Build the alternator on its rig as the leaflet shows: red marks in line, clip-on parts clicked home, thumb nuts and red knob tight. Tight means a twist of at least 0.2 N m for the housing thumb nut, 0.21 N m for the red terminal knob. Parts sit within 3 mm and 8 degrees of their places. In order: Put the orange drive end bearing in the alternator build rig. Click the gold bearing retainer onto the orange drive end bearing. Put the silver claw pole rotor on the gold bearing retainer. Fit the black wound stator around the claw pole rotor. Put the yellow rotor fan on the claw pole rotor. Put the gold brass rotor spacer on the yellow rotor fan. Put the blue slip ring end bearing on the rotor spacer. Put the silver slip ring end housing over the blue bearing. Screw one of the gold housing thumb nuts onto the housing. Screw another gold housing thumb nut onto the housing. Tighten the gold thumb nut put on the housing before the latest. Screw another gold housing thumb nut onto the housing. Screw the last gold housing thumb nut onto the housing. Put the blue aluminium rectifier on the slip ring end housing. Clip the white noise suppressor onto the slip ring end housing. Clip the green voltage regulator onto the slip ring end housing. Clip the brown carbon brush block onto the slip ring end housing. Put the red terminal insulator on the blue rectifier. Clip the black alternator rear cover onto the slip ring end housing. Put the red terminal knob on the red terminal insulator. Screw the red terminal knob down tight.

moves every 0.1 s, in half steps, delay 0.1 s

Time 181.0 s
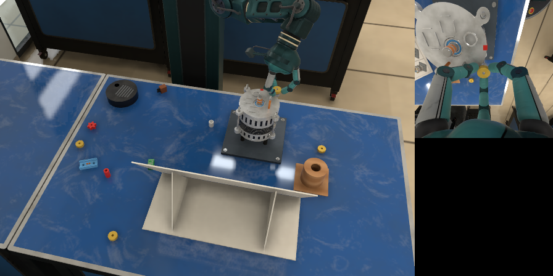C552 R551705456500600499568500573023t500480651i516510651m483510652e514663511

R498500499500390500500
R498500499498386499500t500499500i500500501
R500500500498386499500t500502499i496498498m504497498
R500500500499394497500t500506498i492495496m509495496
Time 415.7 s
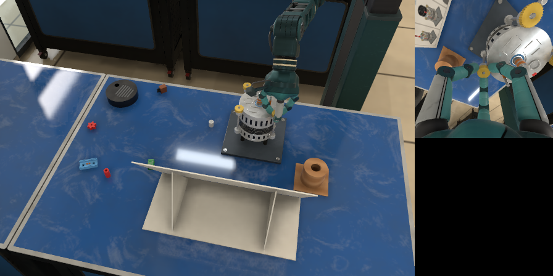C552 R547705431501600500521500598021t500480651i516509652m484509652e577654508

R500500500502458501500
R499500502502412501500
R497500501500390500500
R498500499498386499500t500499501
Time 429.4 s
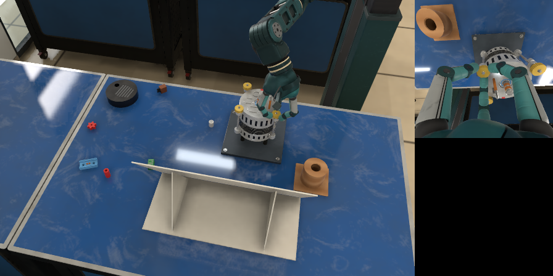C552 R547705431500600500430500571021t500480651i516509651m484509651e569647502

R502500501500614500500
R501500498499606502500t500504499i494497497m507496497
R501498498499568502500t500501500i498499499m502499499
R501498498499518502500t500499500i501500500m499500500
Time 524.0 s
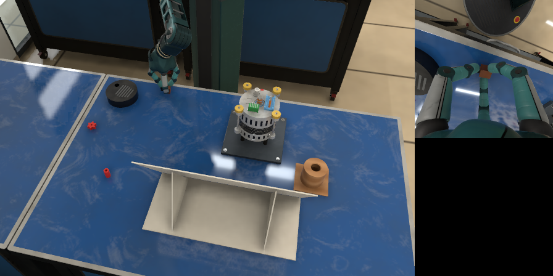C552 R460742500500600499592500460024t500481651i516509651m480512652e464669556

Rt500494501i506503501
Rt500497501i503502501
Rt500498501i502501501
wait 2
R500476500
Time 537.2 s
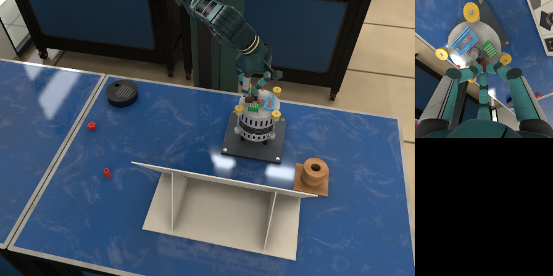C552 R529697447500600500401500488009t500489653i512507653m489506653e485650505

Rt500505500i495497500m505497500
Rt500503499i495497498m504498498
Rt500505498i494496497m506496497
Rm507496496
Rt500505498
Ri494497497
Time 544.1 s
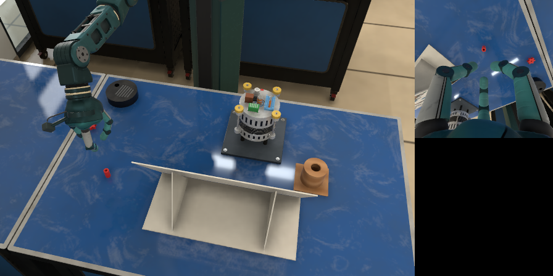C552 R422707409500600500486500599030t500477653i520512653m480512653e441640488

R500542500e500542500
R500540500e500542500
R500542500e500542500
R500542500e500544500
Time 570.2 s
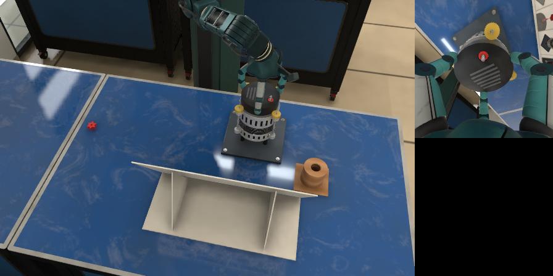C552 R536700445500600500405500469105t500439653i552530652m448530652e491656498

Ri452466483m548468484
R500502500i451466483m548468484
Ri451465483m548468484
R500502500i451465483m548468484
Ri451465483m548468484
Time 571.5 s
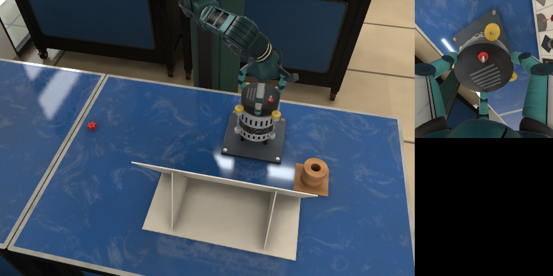C552 R537701445501600500405500469104t500439653i552530652m448530652e491655498

R499520502t500538494i452465484m547468485
R499522502i452466484m547468485
R499526502i453466484m546469485
R500528500t500536495m550471484
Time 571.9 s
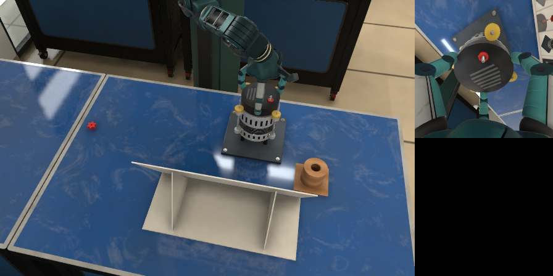C552 R537701445501600499405501469104t500439653i552530652m448530652e491655498

R500532500
hold
hold
hold
R499524502t500535495m549472484
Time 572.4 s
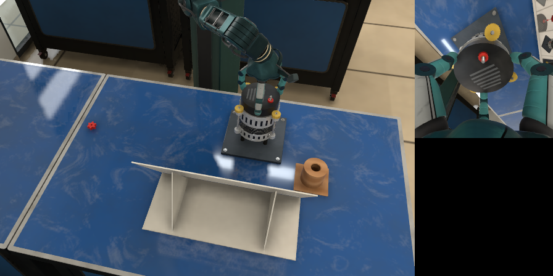C552 R537701445501600499405501469105t500439653i552530652m448530652e491655498

R499518502
R499514502
R499508502
R499502502
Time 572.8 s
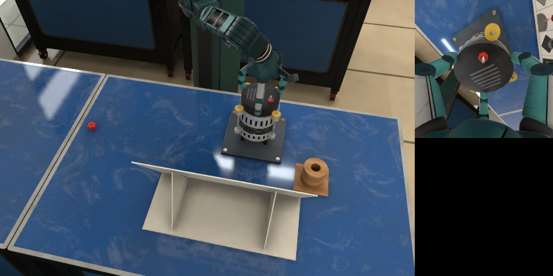C552 R537701445501600500405500469105t500439653i552530652m448530652e491655498

R499496502
R499494502
R499492502
hold
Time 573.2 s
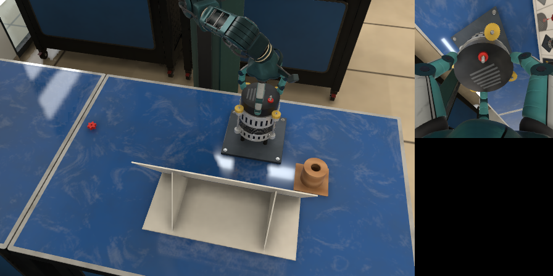C552 R537701445500600500405500469105t500439653i552530652m448530652e491656498

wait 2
Rt500519500i473484497m527484497
Rt500499500i500500501m500500501
Ri501500500m499500500
Rt500499500i501500500m499501500
Rt500499500i501500500m499501500
Rt500498500i501501500m499501500
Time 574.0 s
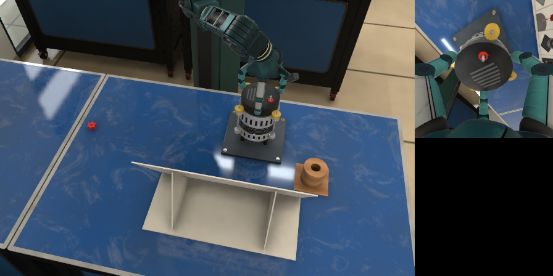C552 R537700445500600500405500469110t500436653i555532652m446531653e491656498

Rt500493500i507504500m494504500
Rt500494500i506503500
R500500500t500497500i503502500
hold
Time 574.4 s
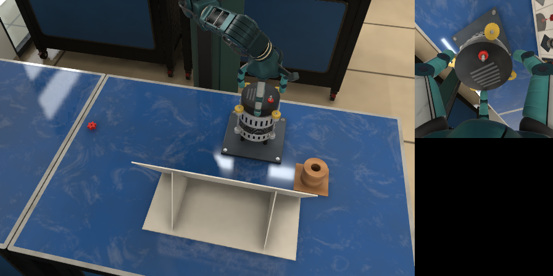C552 R536700445500600500405500469122t500430653i560535653m441534653e491655498

hold
Rt500501500
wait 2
R500474500
R497446498
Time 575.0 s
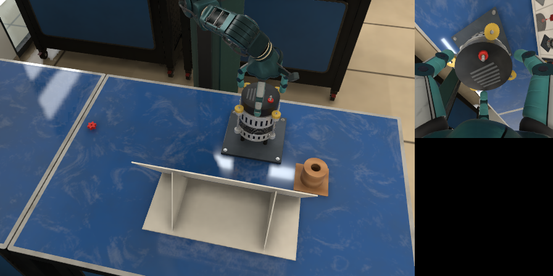C552 R536700445500600500405500469122t500431653i560535653m440535653e491655498

R485432490500496500500
R467440478500492500500t500502500i498499500m502499500
R440460457500486500500t500508500i493496500m507496500
R418484440502482501500t500511500i490494500m510494500
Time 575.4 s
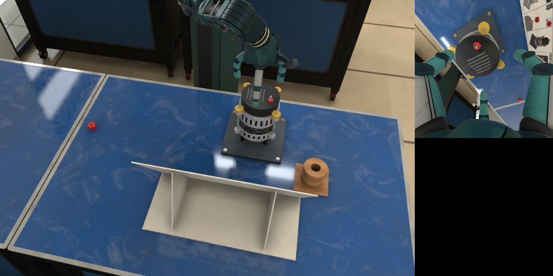C552 R532687442500600499406500465120t500432653i559534653m441534653e491652494

R403504432502478501500t500509500i490494500m510494500
R399516432500476500500t500506500i490494500m510494500
R398526436494474498500t500504500i490494500m510494500
R399532442488474499500t500505500i490494500m510494500
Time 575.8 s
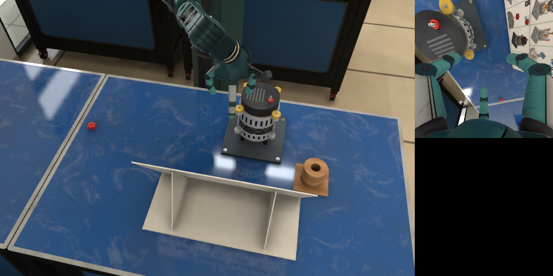C552 R514687430500600500412500452096t500443653i548528653m452528653e482643484

R397538449483472500500t500507500i490494500m510494500
R393540454478472500500t500508500i490494500m510494500
R393544462474470502500t500510500i489494500m511494500
R390546469472468505500t500512500i489494500m511494500
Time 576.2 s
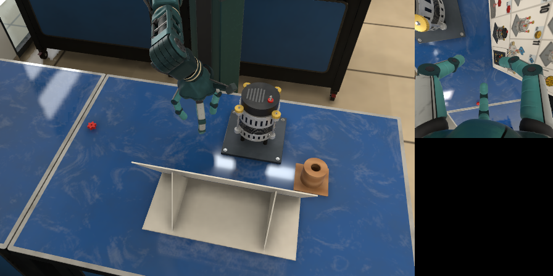C552 R489696417502599487425493434068t500452653i534520653m466520653e471638479

R389546483476466510500t500512500i495497500m505497500
R386546493481466514500t500513500i495497500m505497500
R390546505486464517500t500505499i494496498m507496498
R389548517492462519500t500516494i477487490m523487490
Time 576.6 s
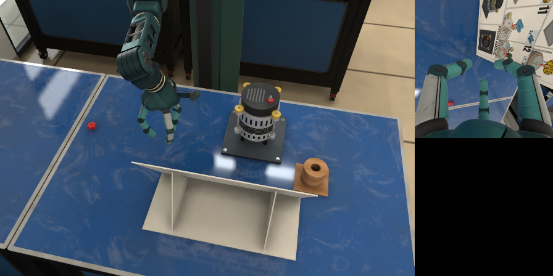C552 R465706414500596472445477420045t500468653i526515653m474515653e461642481

R393546529497462519500t500502500i499499500m501499500
R395546540501462520500t500512496i489494495m510494495
R399544550508460520500t500496502i511506504m489507504
R401542556515456520500t500496502i509505503m491505503
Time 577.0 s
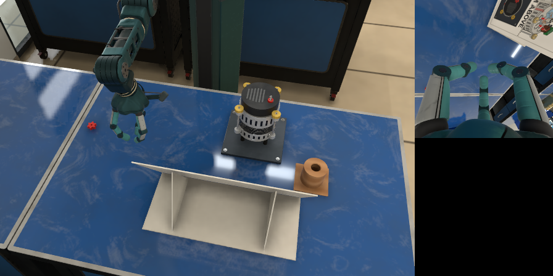C552 R442716421496595470473470409019t500478650i514508648m486508648e453648486

R404542563517454518500
R408542568516452516500
R410542572518448512500
R415540573523444508500
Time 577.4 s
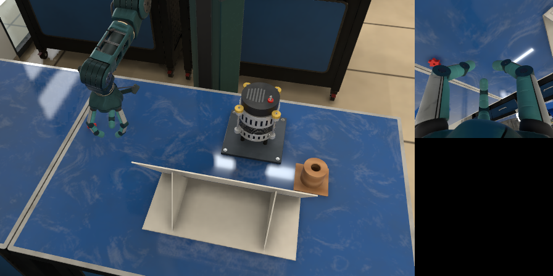C552 R422725435494598480509480402039t500472652i524514652m476514652e446652491

R420540572525440505500
R430538564523436501500
R444534554520434499500
R456530543516436498500
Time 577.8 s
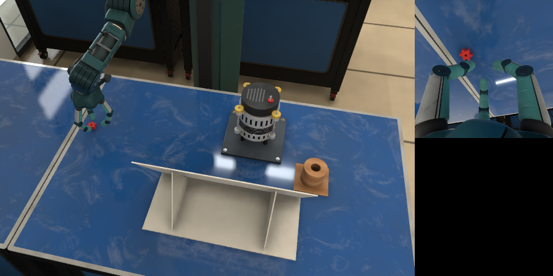C552 R408732449497600493546495411040t500472653i524514652m476514652e441655496

R469522528508442498500
R480518518503450499500
R492512509499462502500
R498508503499476502500
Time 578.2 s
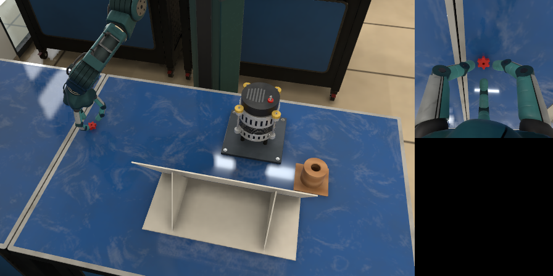C552 R401738456501600500579500438040t500472653i524514652m476514652e440661503

R500502500499488502500
hold
hold
hold
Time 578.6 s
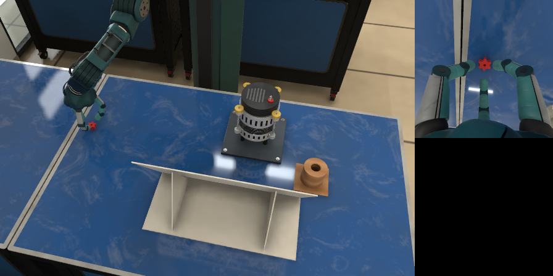C552 R400739457500600500585500448040t500472653i524514652m476514652e442664506

hold
R502504504
R503510507
R502514504
R502516501
R500518500
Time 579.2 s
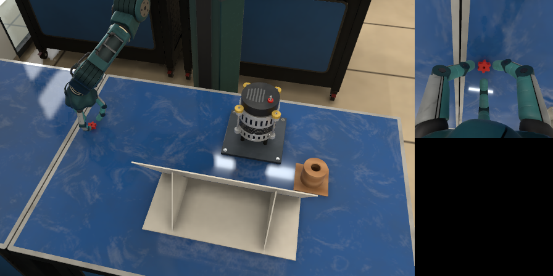C552 R401740457500600500585500448040t500472653i524514652m476514652e442664506

R500518500
R500514500
R500510500500498500500
R500506500
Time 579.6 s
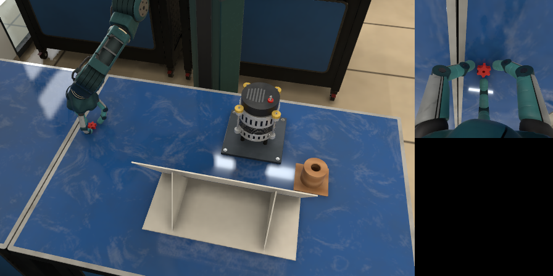C552 R401744457500600500585500448040t500472653i524514652m476514652e442663505

hold
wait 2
Rt500506500i496498500m504498500
Rt500511500i491495500m509495500
Rt500512500i490494500m510494500
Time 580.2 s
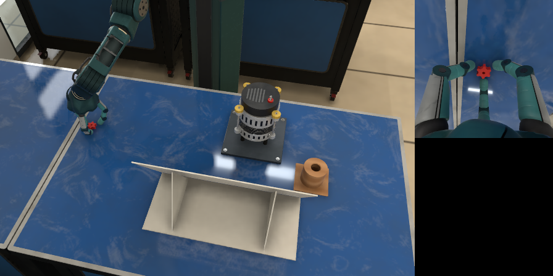C552 R401745457500600500586500448039t500472653i524514652m476514652e441663504

Rt500505500i491495500m509495500
Rt500503498i497498498m503498498
Rt500508495i491495494m509495494
Rt500513493i485491490m515491490
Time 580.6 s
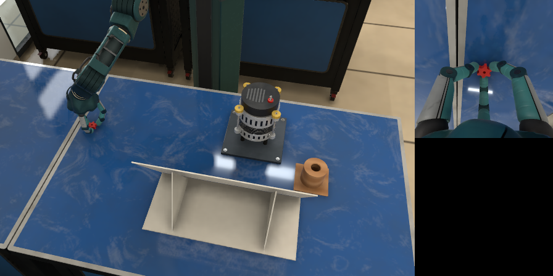C552 R401744457500600500586500448025t500480653i518511654m482510654e441663504

Rt500513494i484491491m516491491
hold
hold
R503474499
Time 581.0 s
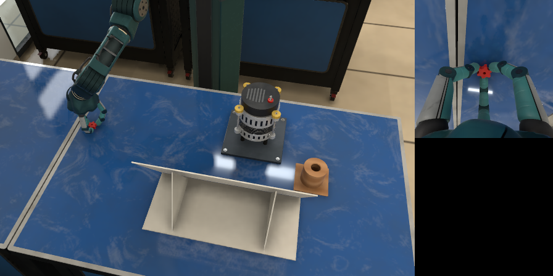C552 R401745457500600500586500448023t500481652i518510652m483510652e441663504

R511450498500494500500
R537442496500480500500
R567444494501468498500
R593446491501456498500
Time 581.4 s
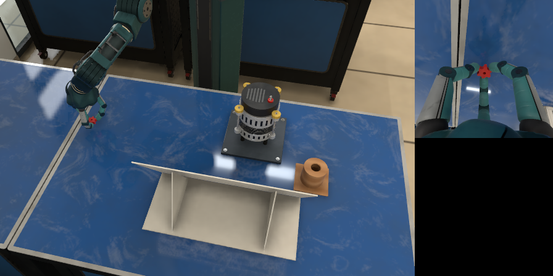C552 R404737457500600499589500454023t500481652i518510652m483510652e445667509

R607450488500446500500
R614454488502442501500
R614454488502442501500
R614452488501442498500
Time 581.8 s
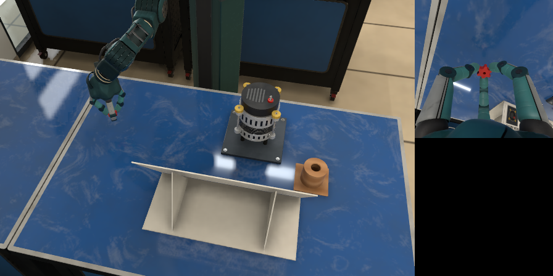C552 R425726454499600500599501488023t500481652i518510652m483510652e456673517

R614452488501442498500
R614452488501442498500
R613454487499442497500
R613452487499444497500
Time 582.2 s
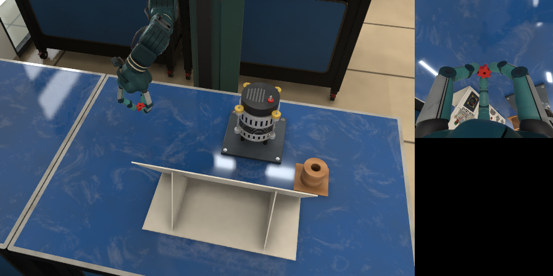C552 R446717452499600500597501525023t500481652i518510652m483510652e465675520

R613452487501444498500
R613452487501444498500
R611452486501442498500
R613452487498442499500
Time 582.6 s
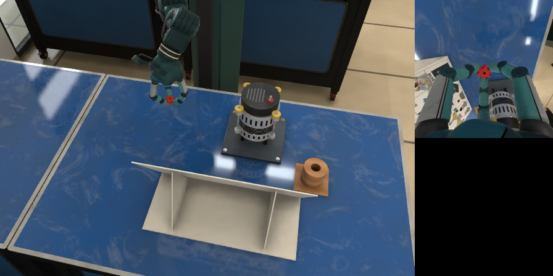C552 R473706448499600500575500566023t500481652i518510652m483510652e473674519

R612452489498444499500
R613452487501444498500
R611452486501444498500
R613454487501444498500
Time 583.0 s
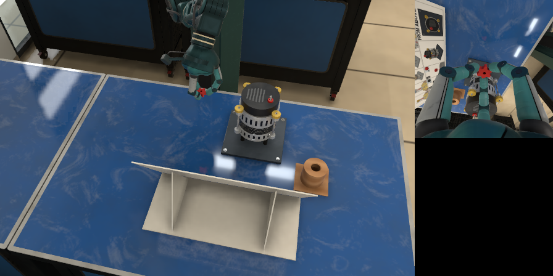C552 R494696446499600500546501589023t500481652i518510652m483510652e482670514

R613456487499442497500
R615460486499442497500
R614468488499442497500
R606476490500446500500
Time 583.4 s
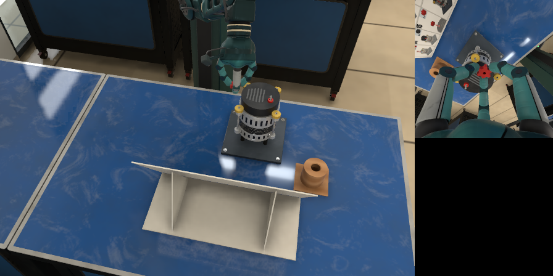C552 R521686442499600500500500600023t500481652i518510652m483510652e492663508

R592486490498454499500
R569508491499466497500
R542530495499478497500
R520540499499488497500
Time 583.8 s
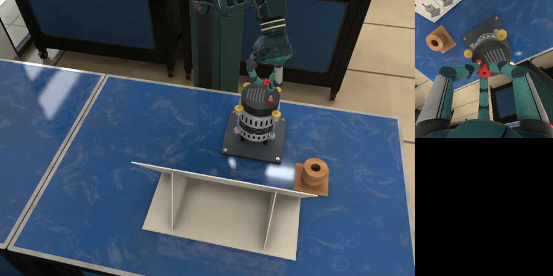C552 R541684440499600500467500594023t500481652i518510652m483510652e501656504

R506536499
R500520500
hold
hold
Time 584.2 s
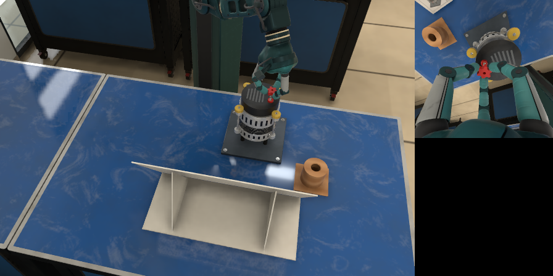C552 R543690439500600500461500592023t500481652i518510652m483510652e500657505

hold
R498502499
R498504499
R498506499
R500506500
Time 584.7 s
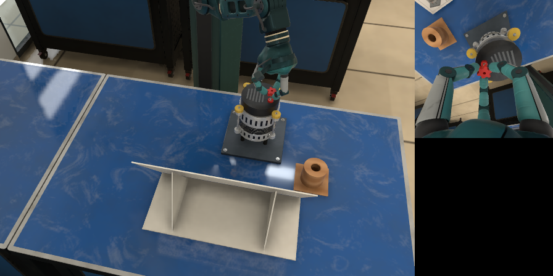C552 R543691439500600500462500592023t500481652i518510652m483510652e500657505

R500508500
R500508500
R500508500
R500506500
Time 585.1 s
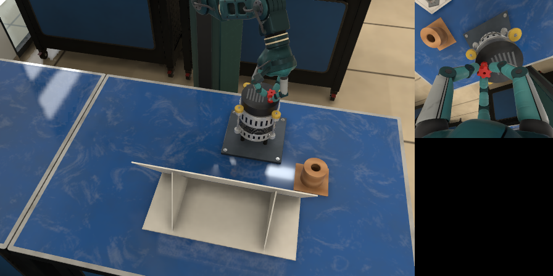C552 R543692439500600500462500592023t500481652i518510652m483510652e500658506

R500504500
hold
hold
R500506500
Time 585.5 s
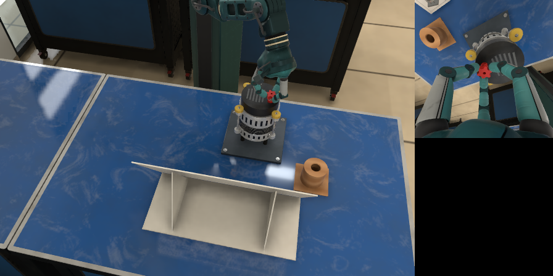C552 R543693439500600500462500592023t500481652i518510652m483510652e500658506

R500510500
R499510502
R499508502
hold
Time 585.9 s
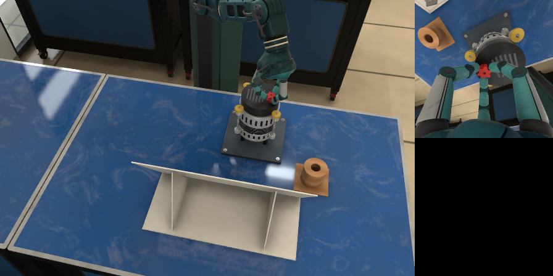C552 R543695439500600500462500592023t500481652i518510652m483510652e499658506

hold
Rt500511495i485492492m515492492
R498502499502508501500t500510496i487492493m514492493
R498502499502548501500t500509496i488493494m513493494
R500502500500590500500m512493494
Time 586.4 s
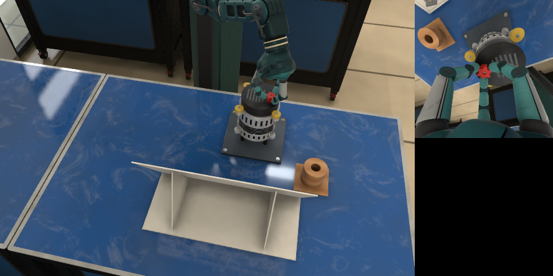C552 R543695439500600500464500593023t500481652i518510652m483510652e499658506

R500502500499610502500t500509496i489494494
R500502500499614502500i489494495m511494495
R500502500499616502500t500508497
R500502500500610500500
